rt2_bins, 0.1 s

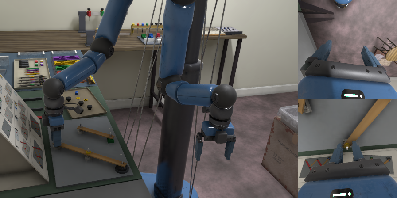R 503 86 846, 0 0 -100, 7 100 0, 32. L 80 498 938, 0 0 -100, -94 34 0, 94. Base. Camera 754 1192 1604, -45 -77 -45, -88 47 7

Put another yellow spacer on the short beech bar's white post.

0 128 128 129 128 128 128 168 128 128 128 128 128 128 0 128 128 128
